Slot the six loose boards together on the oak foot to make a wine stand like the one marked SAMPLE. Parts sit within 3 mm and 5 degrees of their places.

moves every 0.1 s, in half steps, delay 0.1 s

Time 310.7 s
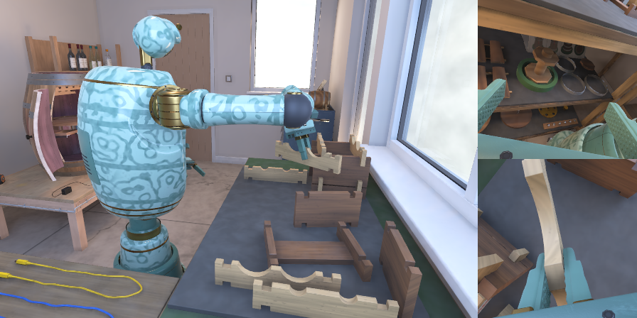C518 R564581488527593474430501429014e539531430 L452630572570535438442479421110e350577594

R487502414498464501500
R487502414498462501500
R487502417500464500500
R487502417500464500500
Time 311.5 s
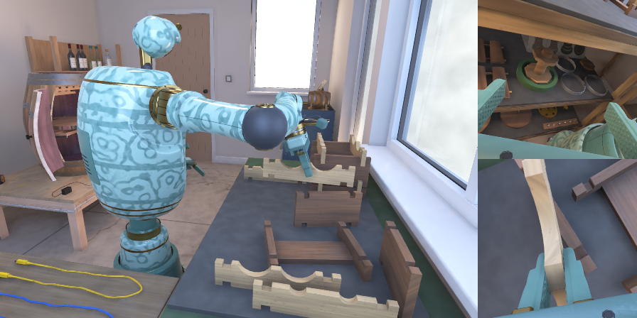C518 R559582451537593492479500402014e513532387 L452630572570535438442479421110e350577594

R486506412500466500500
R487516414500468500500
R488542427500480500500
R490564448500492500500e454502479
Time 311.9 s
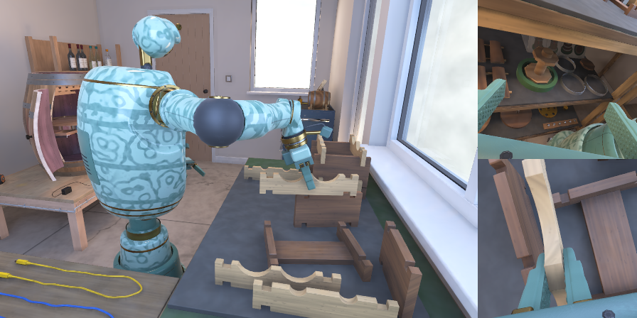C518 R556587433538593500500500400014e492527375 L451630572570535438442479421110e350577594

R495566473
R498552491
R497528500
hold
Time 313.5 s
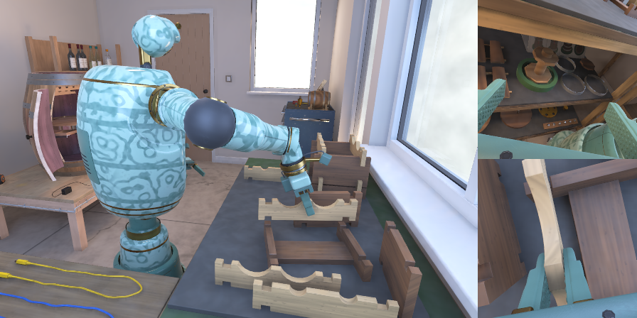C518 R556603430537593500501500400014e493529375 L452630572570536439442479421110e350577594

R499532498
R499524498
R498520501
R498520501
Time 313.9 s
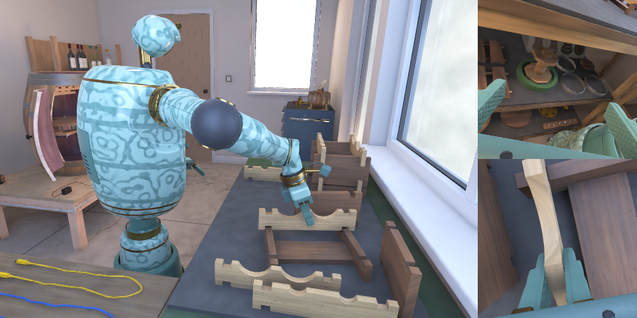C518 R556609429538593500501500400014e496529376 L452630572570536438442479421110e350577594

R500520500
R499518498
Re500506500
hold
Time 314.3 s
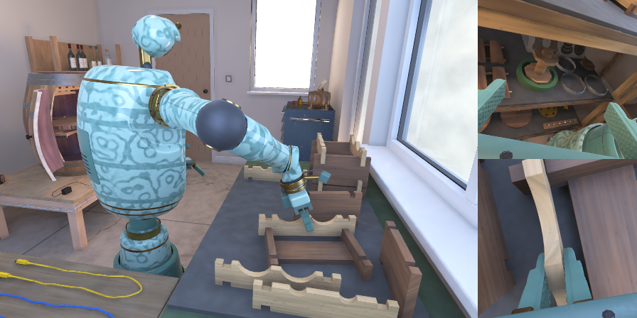C518 R556613429538593500501499400014e497530377 L452630572570536438442479421110e350577594

R500502500
hold
R500502500501500502521
hold
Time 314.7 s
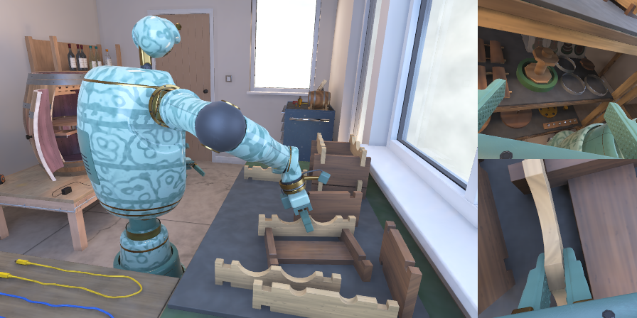C518 R556613429538593500501499400015e497530377 L451630572570536439442479421110e350577594

R500498500
hold
R498492501
R500472500
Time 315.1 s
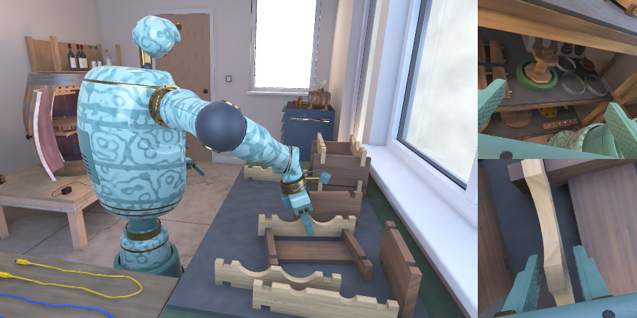C518 R556613429537593500501500400035e497530377 L452630572570536438442479421110e350577594

R500448497
R497434481
R496432461e446490480
R495456429499504498500e431492477
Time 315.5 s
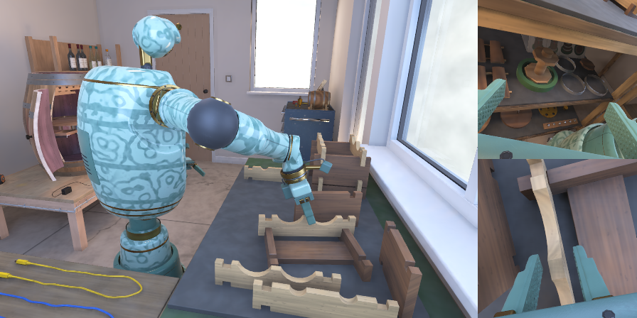C518 R556602427537593500501500400035e489528374 L452630572570535438442479421110e350577594

R493482401499508496500e422492479
R492496389500510494500e421490483
R491500387500510494500e424494488
R491500390499512496500e437498493
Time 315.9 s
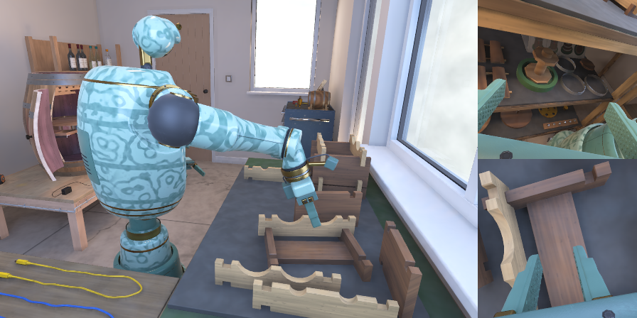C518 R554598405540592498495500400035e471526370 L452630572570536438442479421110e350577594

R491498390499512496500e442500497
R491498387499512496500e449504499
R492500389499510496500e457508499
R492502389499510496500e466510500
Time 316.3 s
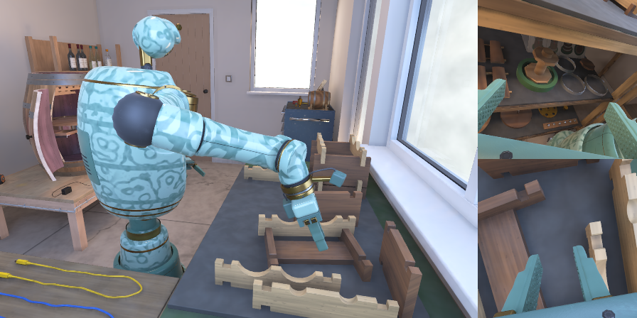C518 R552598381542591494487500401035e460527369 L452630572570535439442479421110e350577594

R493506396499510496500e472514500
R494518424
R495524457499502498500
R497516481
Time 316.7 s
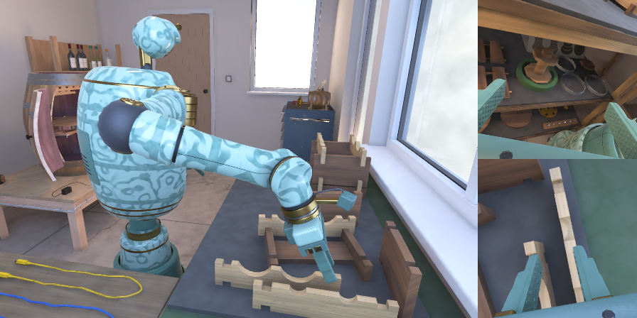C518 R551601362544590492482500402035e457530369 L452630572570536439442479421110e350577594

hold
R500500500
hold
hold
hold
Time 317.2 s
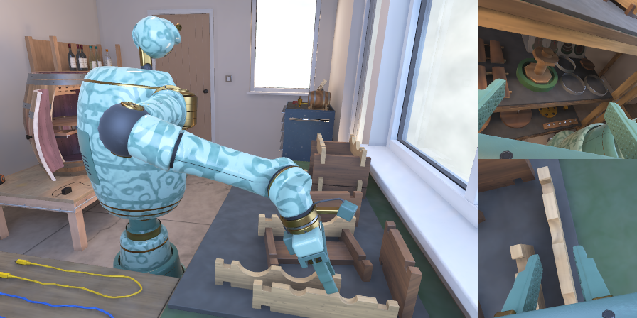C518 R551602361544589492482500402035e457531369 L452630572570536439442479421110e350577594

R497514500
R494530500
R497546500
R497558500e510528499
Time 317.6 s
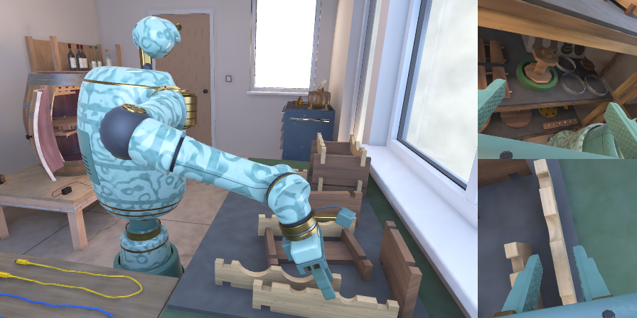C518 R550608361544590492482500402035e458533369 L452630572570536439442479421110e350577594

R500552500e513528500
R500538500e508522501
R498522501e506510500
hold
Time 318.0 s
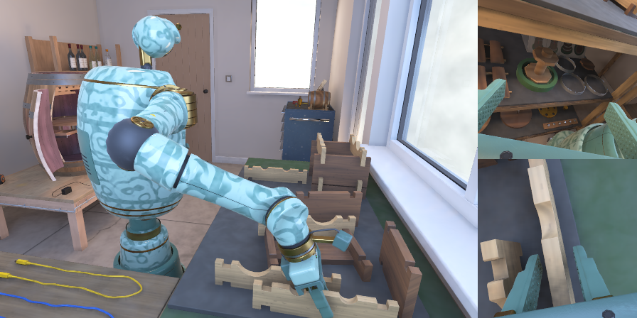C518 R550617361544589492482500402035e460537369 L452630572570536439442479421110e350577594

hold
hold
R500498500500502500464
hold
R500500500
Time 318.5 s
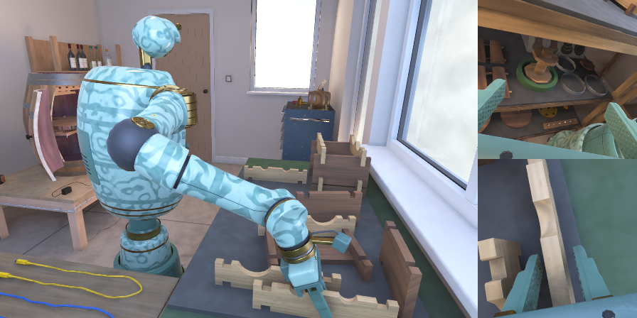C518 R550617361544589491481500402020e460537369 L452630572570536439442479421110e350577594

hold
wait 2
R500496500
R500476500
R500450500
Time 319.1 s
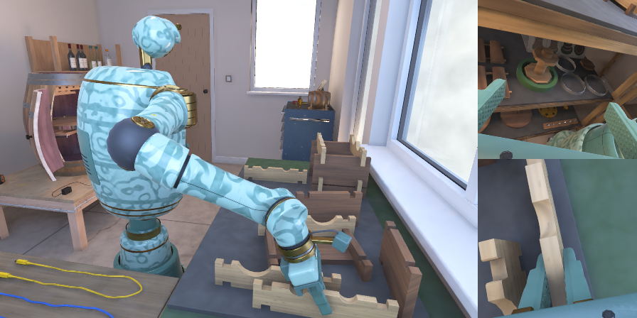C518 R550615361544589491481500402014e460536369 L452630572570536439442479421110e350577594

R498424501e484470500
R501408510500498500500e480466501
R508420540500494500500e493466501
R514442572500490500500e504470502
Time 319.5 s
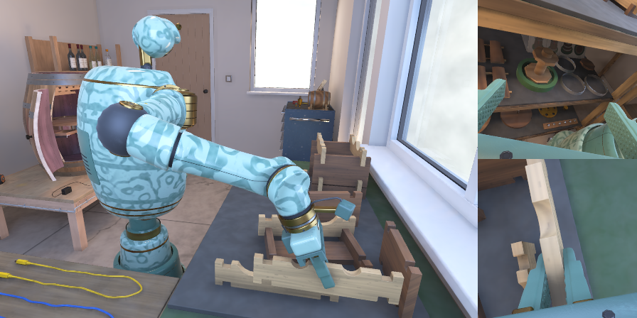C518 R550598364544589492483500402014e456528369 L451630572570535438442479421110e350577594

R519468594500486500500e518482500
R521488603502482499500e528494500
R520504601502480499500e536502499
R516518594502480499500e536508499
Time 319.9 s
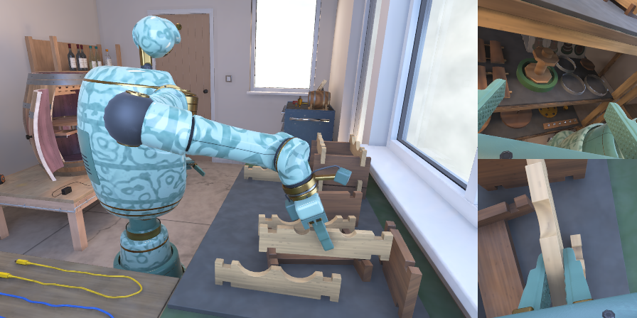C518 R555595385545589497495500400014e462526369 L452630572570536438442479421110e350577594

R510528562500486500500e531512500
R506532532500494500500
R502522512
hold
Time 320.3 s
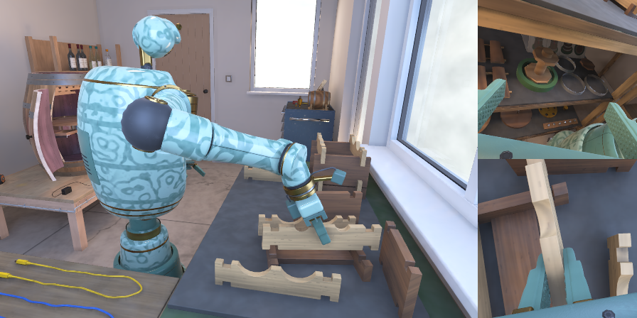C518 R556601394545589500501500400014e467528369 L452630572570536439442479421110e350577594

hold
R498498501
hold
R500502500
R500516500
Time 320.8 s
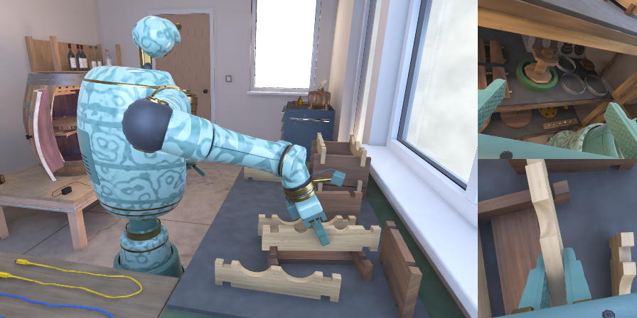C518 R556601395545589500501500400014e467528369 L452630572570536439442479421110e350577594

R500530500
R502534499
R500530500
R497526500e506512500
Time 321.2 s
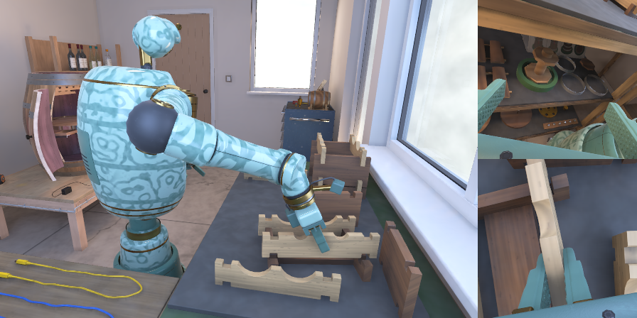C518 R557607394545589500501500400014e470530369 L452630572570536439442479421110e350577594

R497522500e506510500
R498522501500500503500e508510501
R500520500e508508501
R500512500e506502500
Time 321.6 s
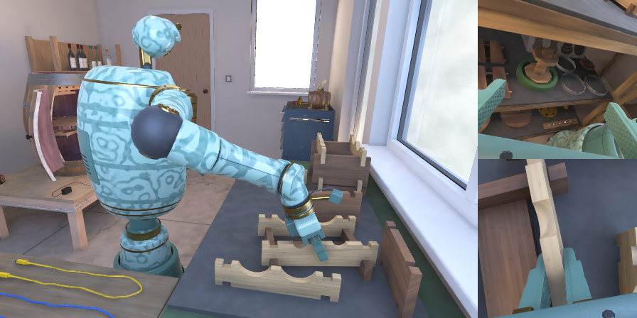C518 R557613394545590500501499400014e471532369 L452630572570536439442479421110e350577594

hold
hold
hold
R497502500500500500535
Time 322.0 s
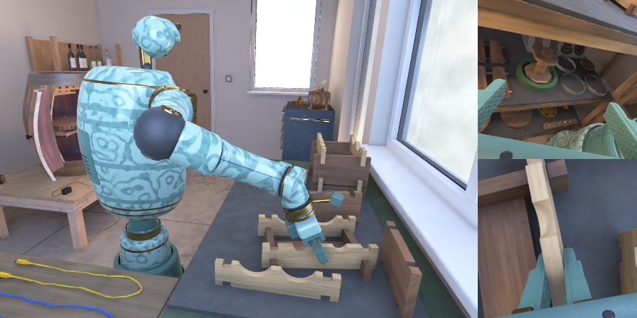C518 R557613394545589500501499400014e472532369 L452630572570535438442479421110e350577594

hold
R500498500
R500494500
R500474500
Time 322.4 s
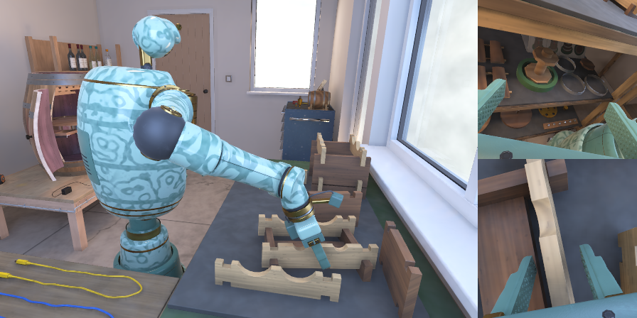C518 R556613394545589500501499400049e471532369 L452630572570536439442479421110e350577594

R500448500
R502424499500506500500e480478498
R505414496500514500500e480480498
R509432495500524500500e501482502
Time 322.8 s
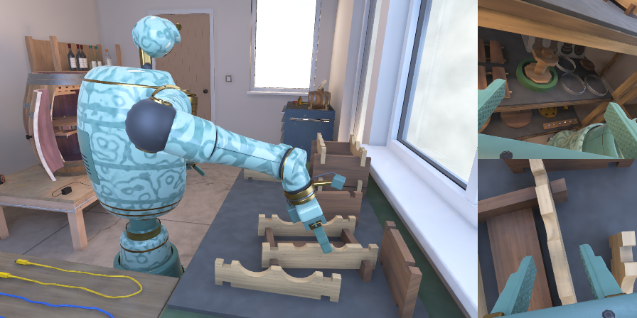C518 R557598394545589498496499400049e468527369 L452630572570535438442479421110e350577594

R512454492500532500500e513484502
R516468491500536500500e524488503
R518474490500538500500e529490504
R521476490500538500500e536490506
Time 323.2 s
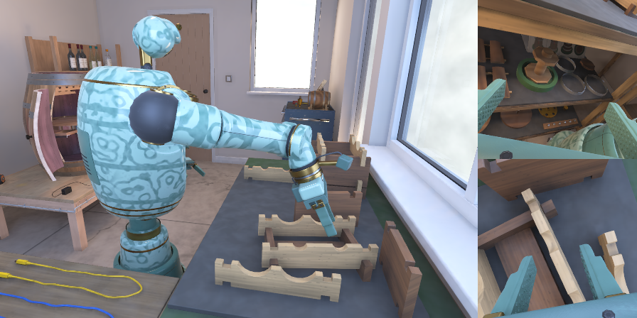C518 R560590392543589486470500405049e472524370 L452630572570536439442479421110e350577594

R522478489500538500500e541494508
R525484489500538500500
R527486488499538498500
R528488490497536500500
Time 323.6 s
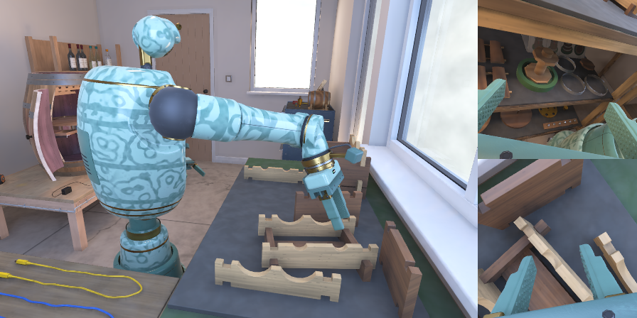C518 R565586390538589475444500417049e481523372 L452630572570536438442479421110e350577594

R528490490500536500500
R528494490500538500500
R527496488499538498500
R528496490499536498500
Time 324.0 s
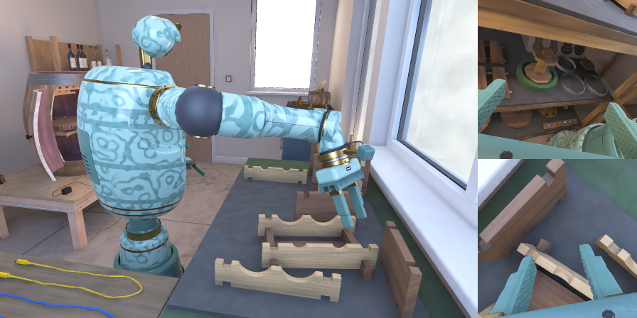C518 R571584388529589465423500436049e491523375 L452630572570536439442479421110e350577594

R529496488498536501500
R528498490498538501500
R528500490499538498500
R528498490499536498500
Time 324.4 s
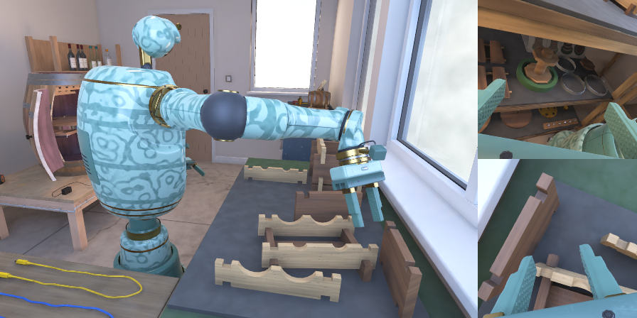C518 R578584385518589458408500460049e502526380 L452630572570536439442479421110e350577594

R526498491499536498500
R526500491499538498500
R528500490497538500500
R528500492498538501500
